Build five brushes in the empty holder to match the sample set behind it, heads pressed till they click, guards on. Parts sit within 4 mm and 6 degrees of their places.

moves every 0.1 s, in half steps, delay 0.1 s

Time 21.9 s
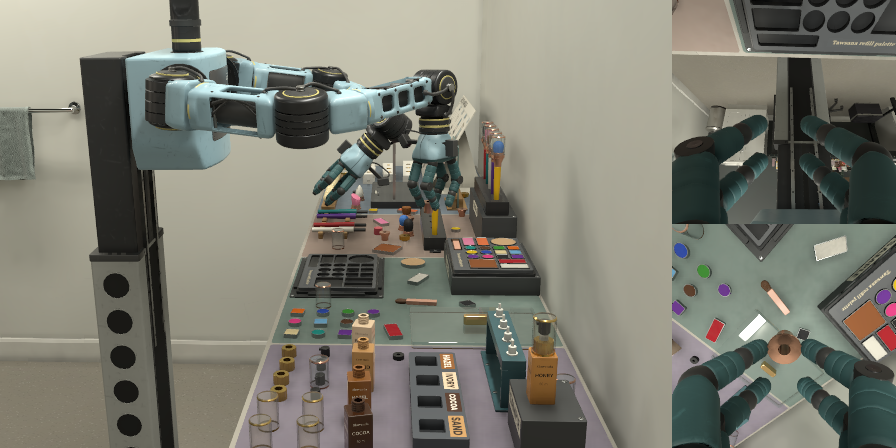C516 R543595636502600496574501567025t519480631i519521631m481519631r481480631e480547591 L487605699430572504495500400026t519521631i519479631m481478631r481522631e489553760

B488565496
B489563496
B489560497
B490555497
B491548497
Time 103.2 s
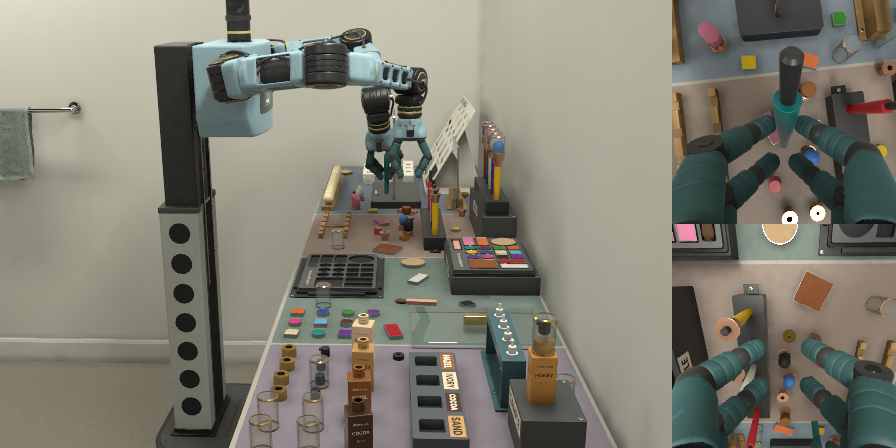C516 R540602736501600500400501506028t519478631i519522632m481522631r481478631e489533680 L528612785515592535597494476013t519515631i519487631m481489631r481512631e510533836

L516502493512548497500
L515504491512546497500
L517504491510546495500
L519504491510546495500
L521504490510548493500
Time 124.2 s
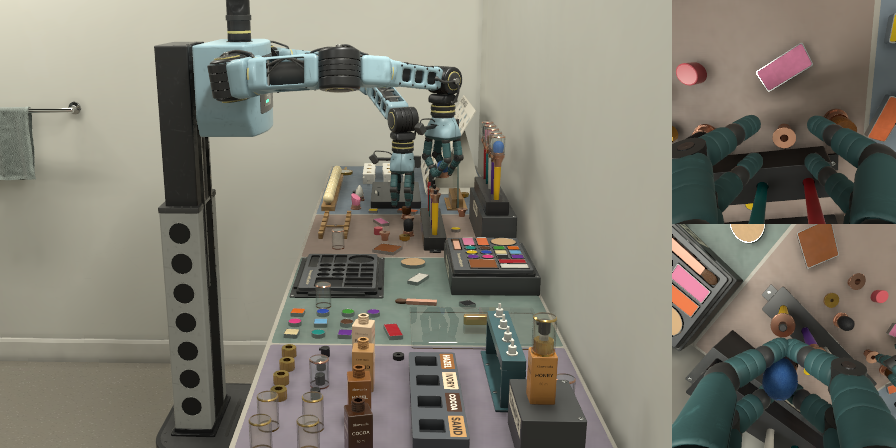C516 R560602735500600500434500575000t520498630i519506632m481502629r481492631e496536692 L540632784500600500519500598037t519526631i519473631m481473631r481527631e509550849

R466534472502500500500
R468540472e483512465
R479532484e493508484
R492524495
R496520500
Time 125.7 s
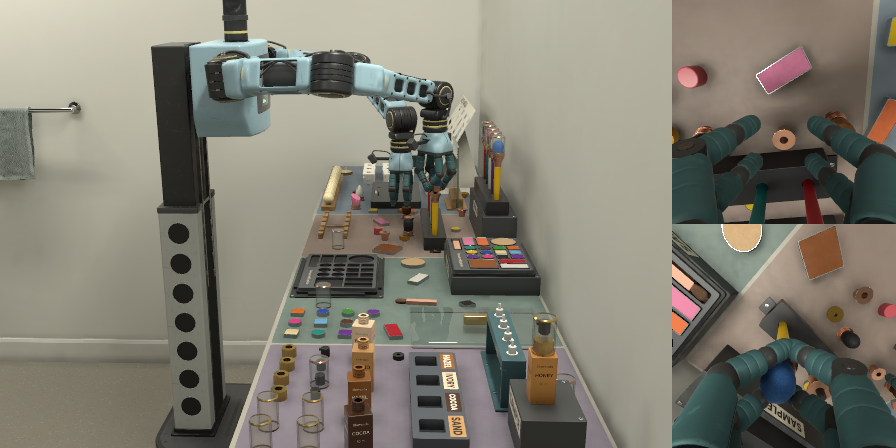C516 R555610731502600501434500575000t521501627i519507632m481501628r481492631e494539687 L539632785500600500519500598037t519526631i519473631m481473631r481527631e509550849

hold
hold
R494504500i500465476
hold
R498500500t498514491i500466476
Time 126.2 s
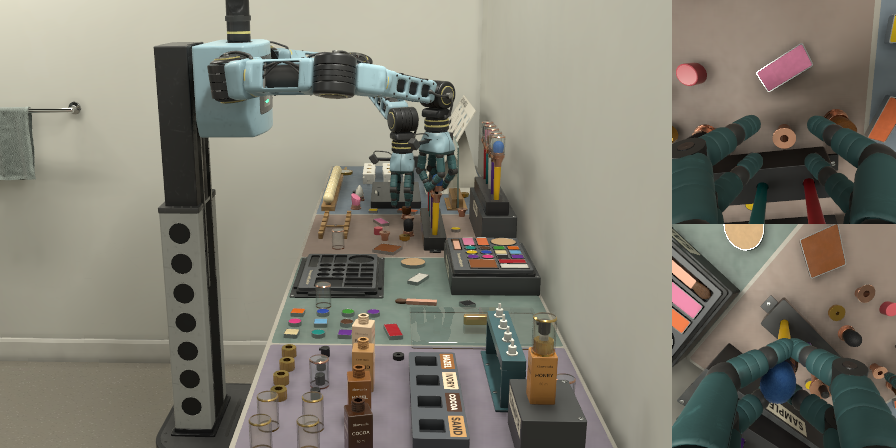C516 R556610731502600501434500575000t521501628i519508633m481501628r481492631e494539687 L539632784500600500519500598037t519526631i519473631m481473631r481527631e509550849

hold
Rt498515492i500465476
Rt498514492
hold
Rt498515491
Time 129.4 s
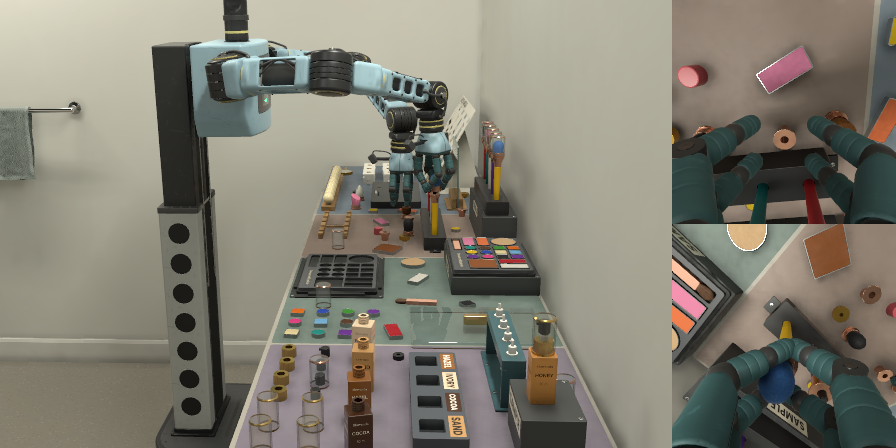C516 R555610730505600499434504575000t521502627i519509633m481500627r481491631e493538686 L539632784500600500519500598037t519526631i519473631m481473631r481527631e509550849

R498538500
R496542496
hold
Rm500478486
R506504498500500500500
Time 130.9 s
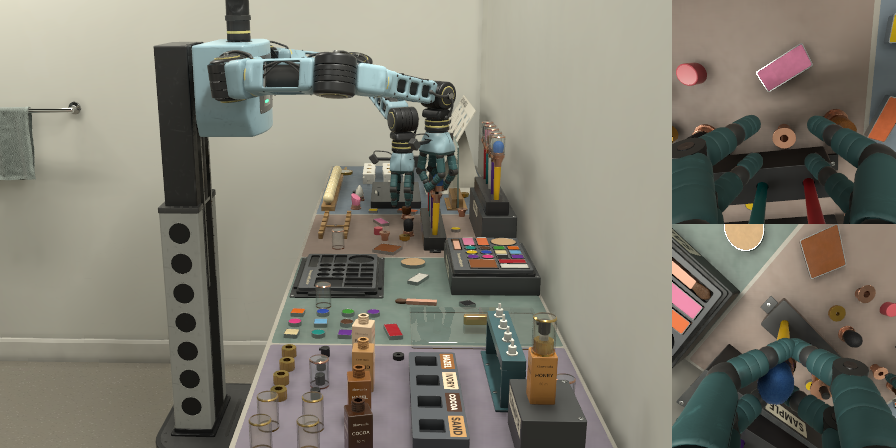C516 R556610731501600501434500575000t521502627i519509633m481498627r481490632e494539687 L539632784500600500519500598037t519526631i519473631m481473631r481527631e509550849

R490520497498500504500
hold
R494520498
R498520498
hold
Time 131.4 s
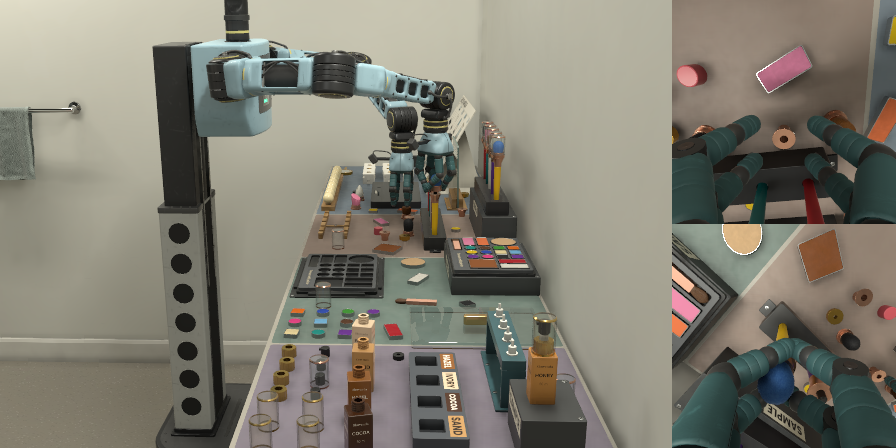C516 R555610731500600500434500575000t521502627i519509633m481498626r481490632e494539687 L539632784500600500519500598037t519526631i519473631m481473631r481527631e509550849

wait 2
R498506498
R498492498
R498480498
R498474498
R496476500
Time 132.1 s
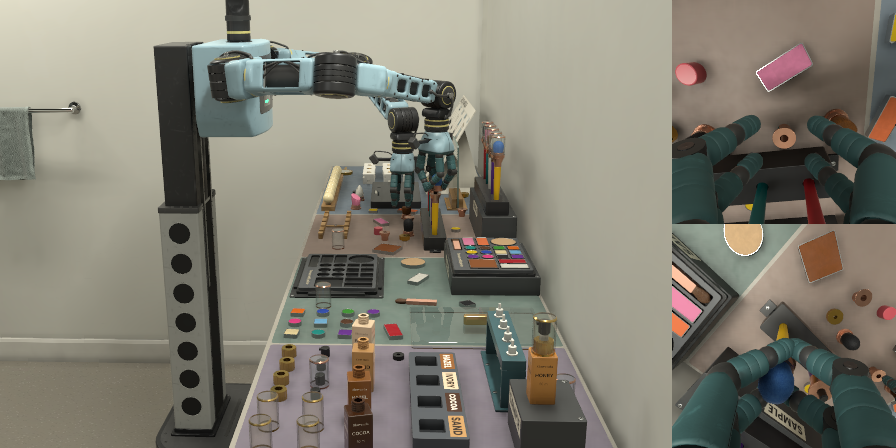C516 R556609730499600500434499575000t521502627i519509633m481498627r481490632e494538687 L540633784499600500519500598037t519526631i519473631m481473631r481527631e509550849

hold
hold
hold
hold
hold
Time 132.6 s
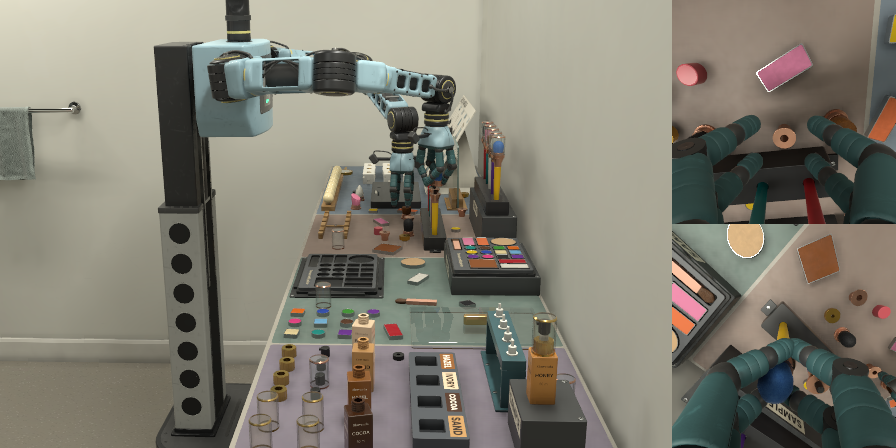C516 R555606730499600500434500575000t521502627i519509633m481498627r481490632e494537687 L540632784500600500519500598037t519526631i519473631m481473631r481527631e509550849

R507490510
R517482517
R524478522
R522480522
R513486515
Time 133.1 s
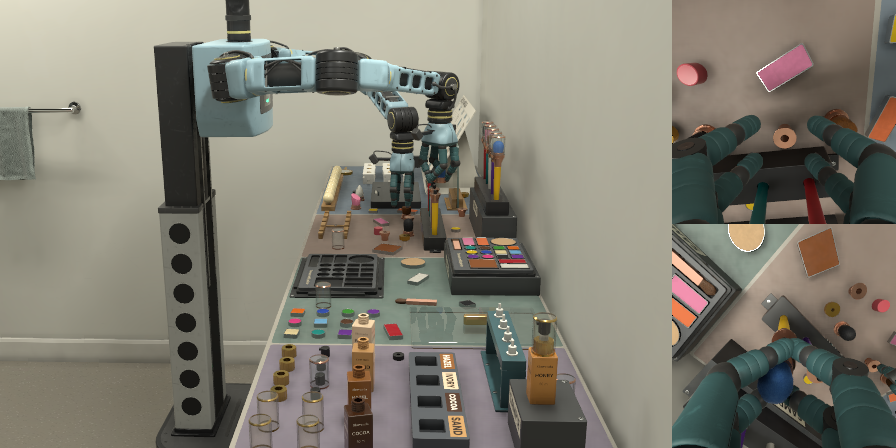C516 R558604732499600500434499575000t521502627i519509633m481498627r481490632e495537690 L539632784500600500519500598037t519526631i519473631m481473631r481527631e509550849

hold
hold
hold
hold
hold
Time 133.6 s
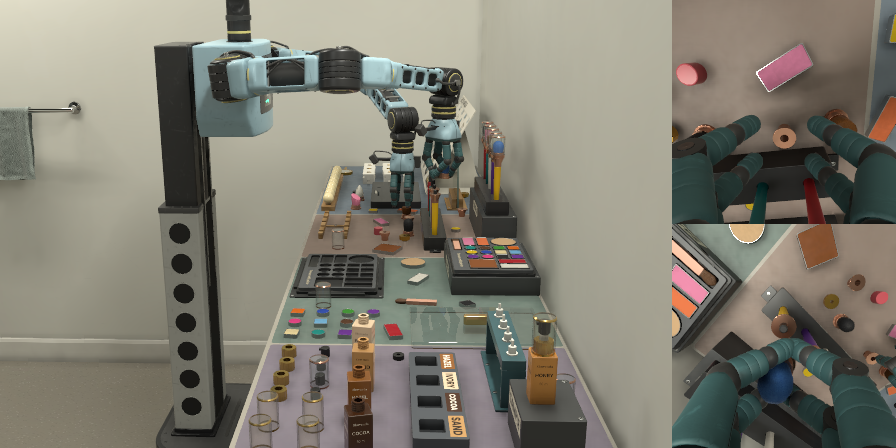C516 R560602734499600500434499575000t521502627i519509633m481498627r481490632e496537693 L540632784500600500519500598037t519526631i519473631m481473631r481527631e509550849

R477518488e493500482
R460534477500498500500
R462540477
R477532486
R490526497
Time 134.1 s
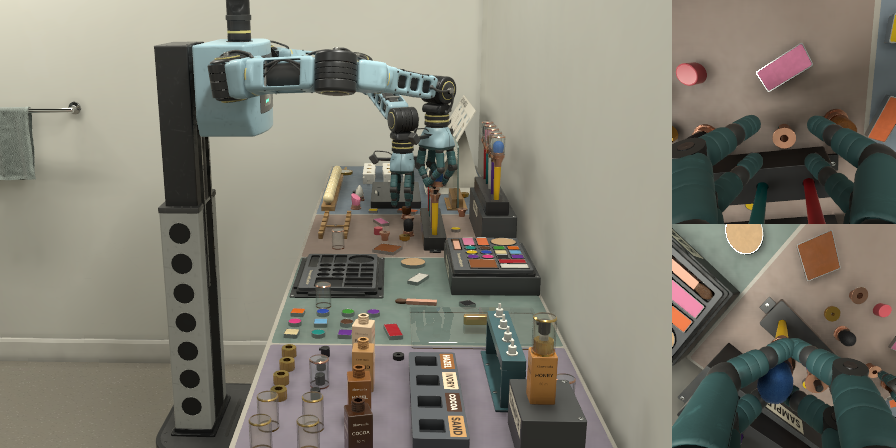C516 R555608731499600500434500575000t521502627i519509633m481498627r481490632e494538687 L539632784500600500519500598037t519526631i519473631m481473631r481527631e509550849

R496522500
R498520502
R498528500
R498532498
R498536498
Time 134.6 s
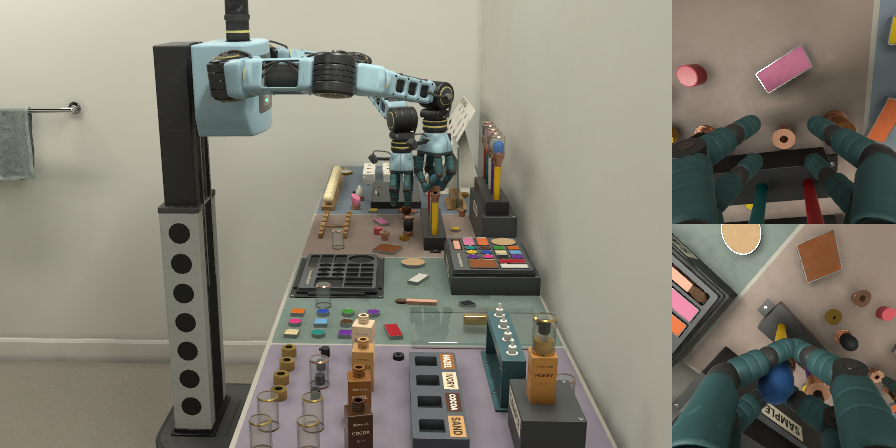C516 R555610731500600500434500575000t521502627i519509633m481498626r481490632e494539687 L539632785500600500519500598037t519526631i519473631m481473631r481527631e509550849

R500536498
R498532498
hold
R498530496
R498520494r500531480
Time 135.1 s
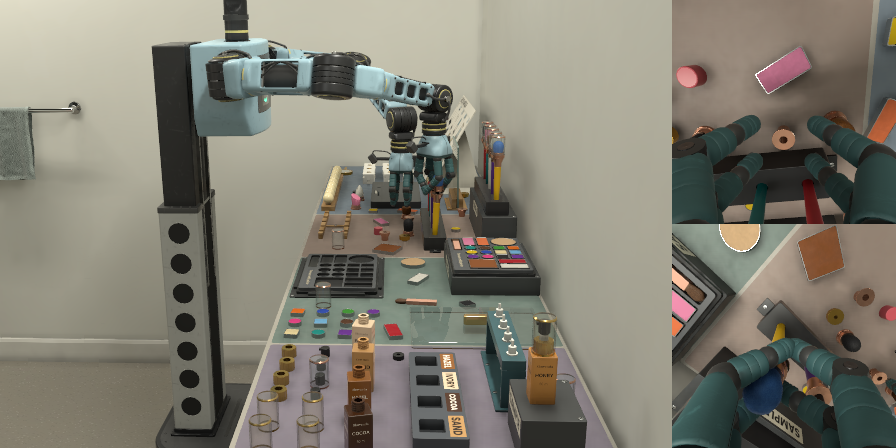C516 R555612732501600500434501575000t521502627i519509633m481498626r481492631e494540688 L539632785500600500519501598037t519526631i519473631m481473631r481527631e509550849

R498508494
R498506494
hold
hold
hold
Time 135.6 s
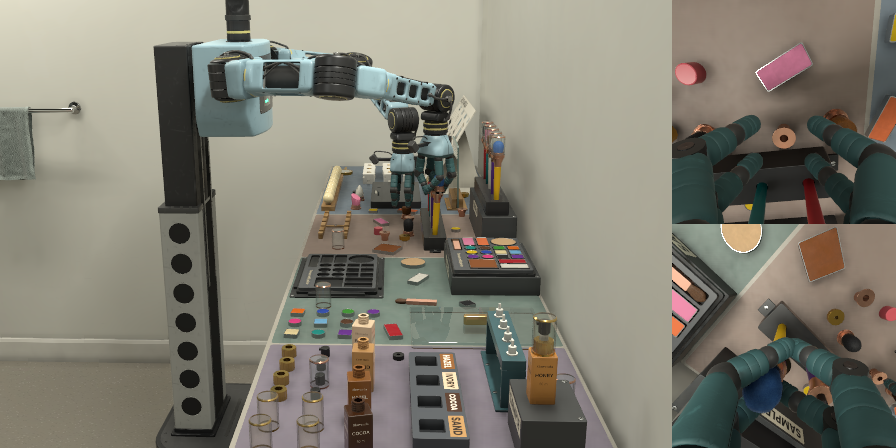C516 R555612731500600500433500575000t521502627i519509633m481497626r481490632e494540687 L540632784500600500519500598037t519526631i519473631m481473631r481527631e509550849

hold
hold
R498506500
R496504500t498513493m500481488
R496502500t498506497i500475484m500490494r500524486
Rt498491502i500494494m500508502r500506495
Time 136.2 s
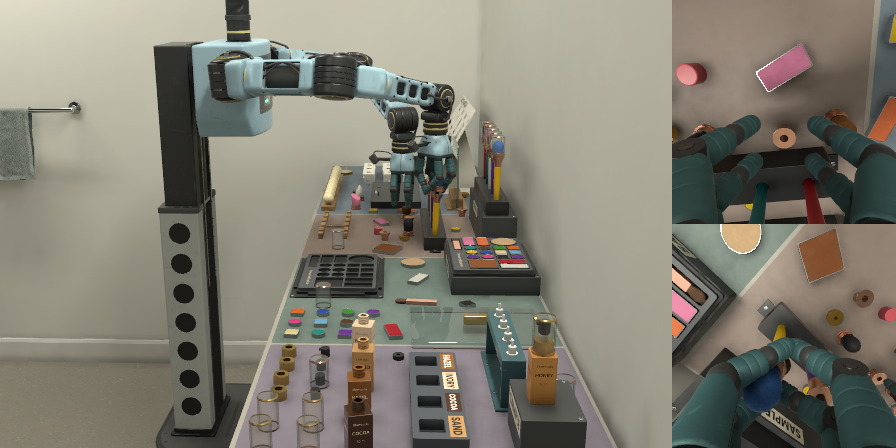C516 R555611731500600500434500575000t522502627i519509633m481497626r481490632e494540687 L540632784500600500519500598037t519526631i519473631m481473631r481527631e509550849

Rt498480504i500509498m500521505r500492499
Rt498477504i500511498m500522505r500491499
Rt498478504m500517504r500490500
Rt497485501r500490500
Rr500492500
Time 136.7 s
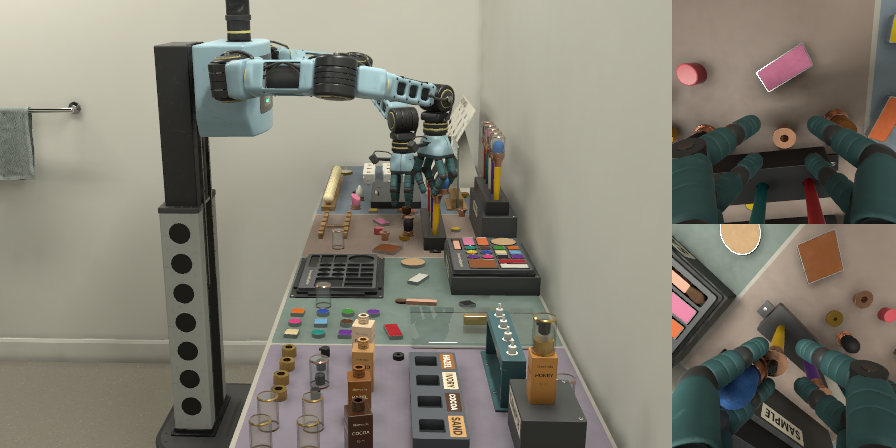C516 R555612731499600500434500575025t520478631i519518631m481518631r481483631e494540687 L540632784500600500519500598037t519526631i519473631m481473631r481527631e509550849

Rr500494500
Rt499505499i500493498m500493498r500507498
Rt500516496i500482494m500482493r500520494
Rt500524492i500472487m500472486r500531487
Rt500521492i500474487m500475486r500527487
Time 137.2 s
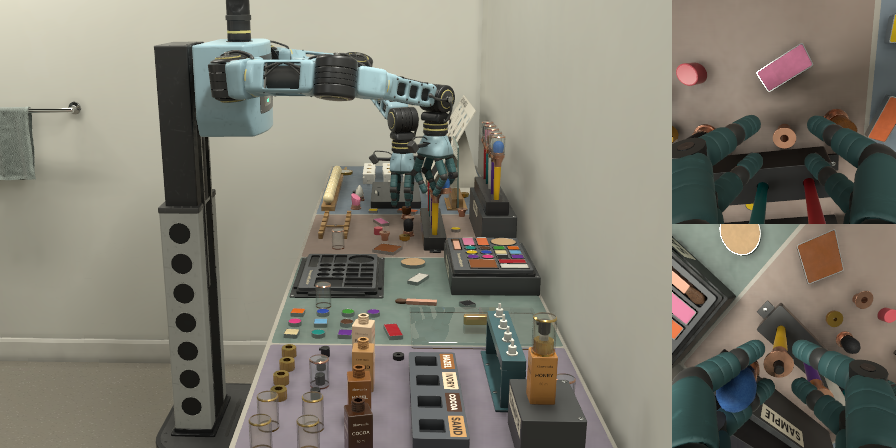C516 R555612731499600500434499575013t519481629i519511628m481510628r481488628e494540687 L540632784500600500519500598037t519526631i519473631m481473631r481527631e509550849

Rt500511497i500490495m500490495r500511495
Rt500502501i500502502m500497499r500503499
Rt500498502i500508504m500503502r500497502
Rt500496502i500510504m500506502r500495502
Rt500495502i500510504m500507503r500493503
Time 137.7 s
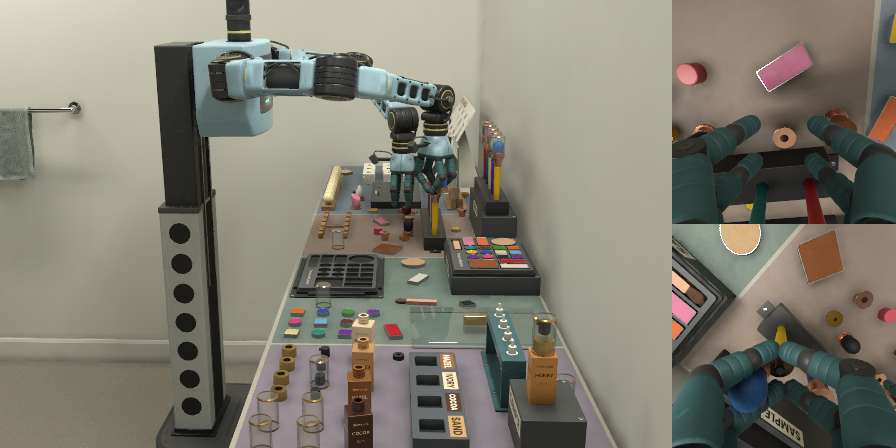C516 R555612731499600500434499575000t519489628i519505626m481507627r481493627e494540687 L540632784500600500519500598037t519526631i519473631m481473631r481527631e509550849

Rt499495502i500508503m500507503r500493503
Ri500506502m500506502r500494502
Ri500505501r500495501
Rt500498500i500504501m500503501r500496501
Rm500503501
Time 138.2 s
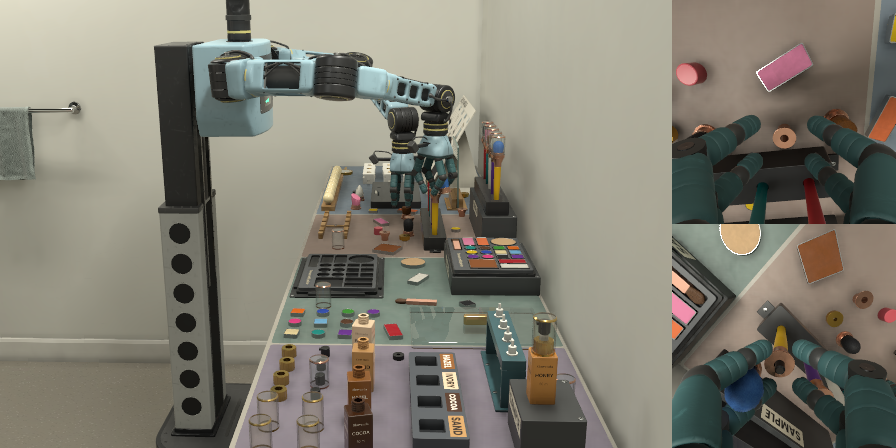C516 R555612731499600500434499575017t519483631i519516630m481516630r481485630e494540687 L540632784500600500519500598037t519526631i519473631m481473631r481527631e509550849

Ri500502501r500497501
hold
R498494500t500499500i500502500m500502500
R498470500t500491502i500509502m500509502r500491502e500486502
R496444502502504502500t500477502i500523502m500523502r500477502e498474500
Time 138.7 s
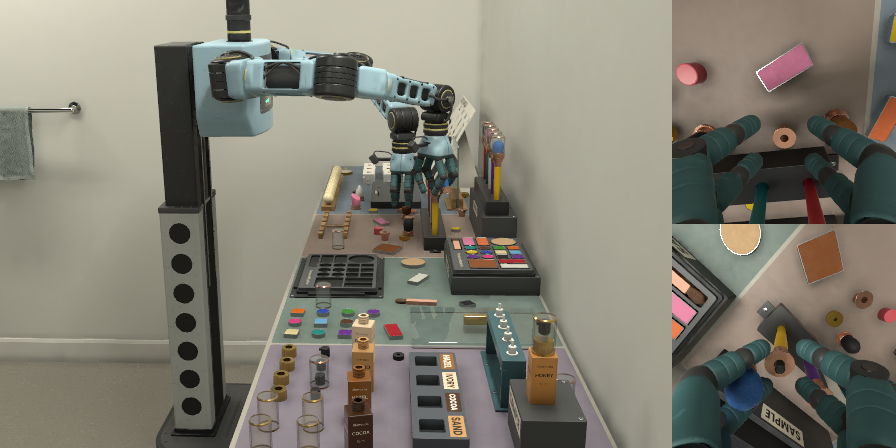C516 R555611731499600500434499575020t519481630i519518631m481518631r481482631e494540687 L540632784500600500519500598037t519526631i519473631m481473631r481527631e509550849

R484432507508514505500t500469500i500532500m500532500r500468500e496470494
R469440516513524511500t500472499i500528499m500527499r500470499
R446464528517534513500t499479497r500476496
R429488539521538514500t499487498i500508499m500508499r500484497
R411512547523540514500t499493498r500489497
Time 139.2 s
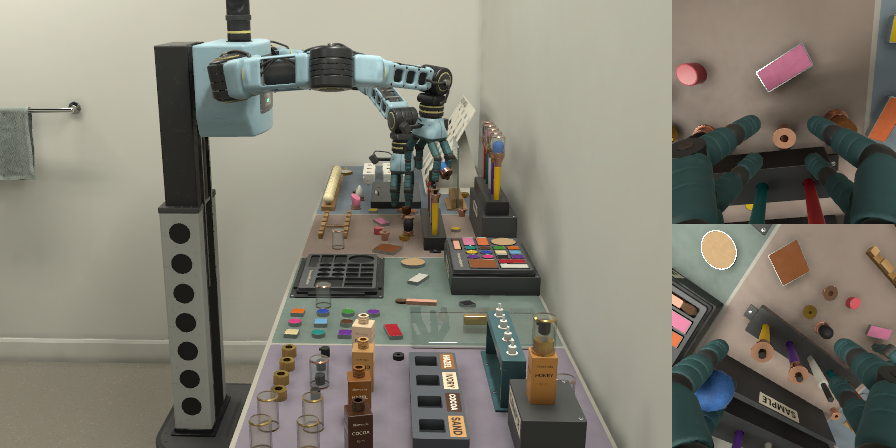C516 R549600734494600508446490583089t519445631i519550631m481550632r481447631e492535684 L540632784500600500519500598037t519526631i519473631m481473631r481527631e509550849

R402530551523540514500
R396546552523540512500t500506502i500494501m500494501r500509502e467522454
R392558552525540510500t500516503i500483501m500483501r500523503
R392566552525542506500t500523503i500473499m500473499r500534502
R391572550525542506500t500519501r500528500
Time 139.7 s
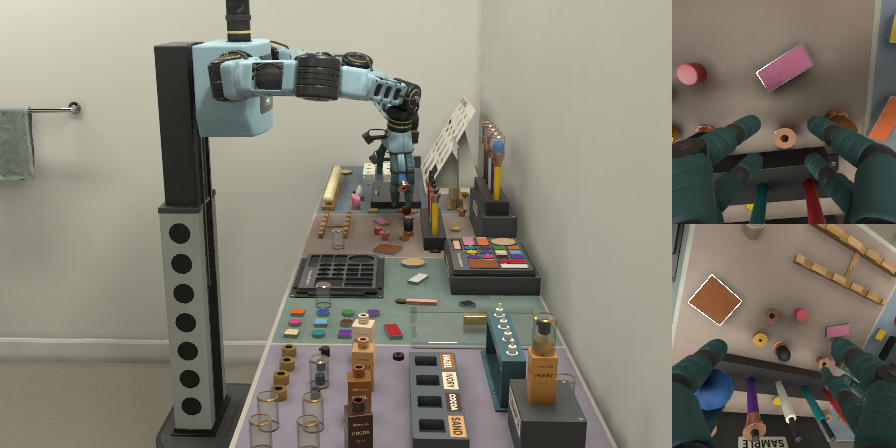C516 R526610746493595529477470593069t519454632i519539632m481539632r481457632e483540672 L540632784500600500519500598037t519526631i519473631m481473631r481527631e509550849

R393580548526542504500t499508500i500492500m500493500r500511500
R399584546528540502500t499497499i500506500m500507500r500496500
R413580539526534500500t499492500i500513501m500513501r500488501e468544476
R428568531524526500500t499492499i500514500m500513500r500487500e475538484
R453544520516516499500t500493500i500512500m500511500r500489500
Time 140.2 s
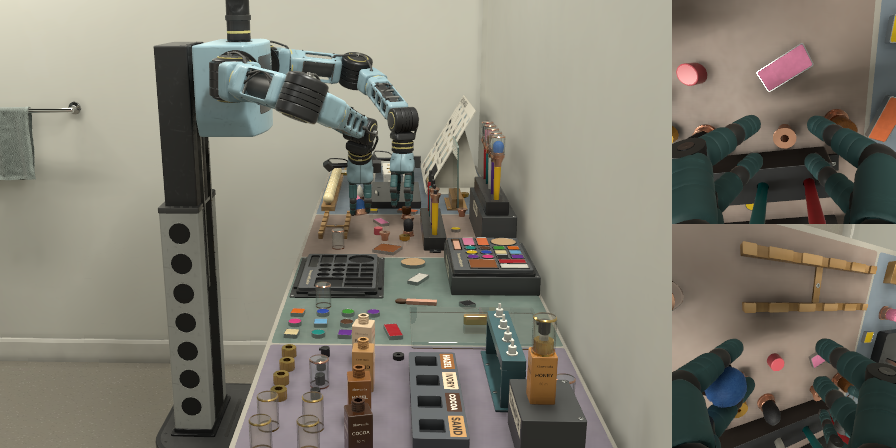C516 R508626755501589545501455589062t519458632i519536632m481536632r481464632e477547666 L540632784500600500519500598037t519526631i519473631m481473631r481527631e509550849

Ri500509500m500509500r500491500
R490506505t500496500i500507500m500507500
Rr500495499
Ri500504499m500504499r500496499
Rt499499499r500496499
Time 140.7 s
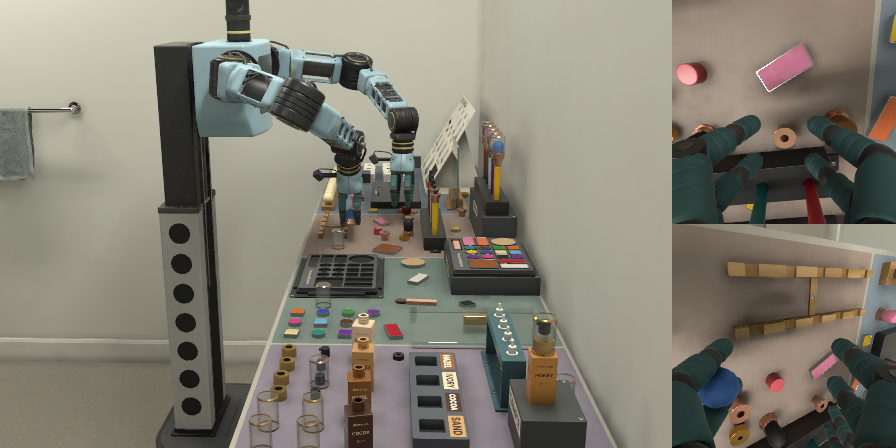C516 R504630757504587550506450586081t519450632i519547632m481547632r481454632e475551665 L540632784500600500519500598037t519526631i519473631m481473631r481527631e509550849

R498510504t499507500i500492500m500492500r500507500
R503530510t499511500i500486500m500486500r500513500
R503544512t499511500i500486500m500486500r500513500
R503544508t499505500i500492500m500493500r500507500
R498536504t499500500i500501500m500501500r500499500
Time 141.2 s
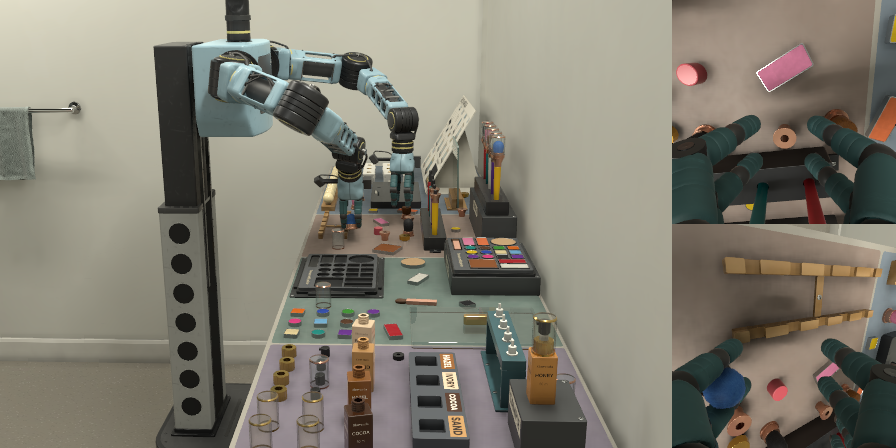C516 R505635758504587550505450586061t519460632i519537632m481537632r481464632e476553667 L540632784500600500519500598037t519526631i519473631m481473631r481527631e509550849

R498526502t499497500i500505500m500505500r500495500
R496516502t500496500i500506500m500506500r500494500
R498508500t500496500i500506500m500505500r500494500
Rt500512499i500488499m500487499r500510499
Rt499498500i500504500m500504500r500496500
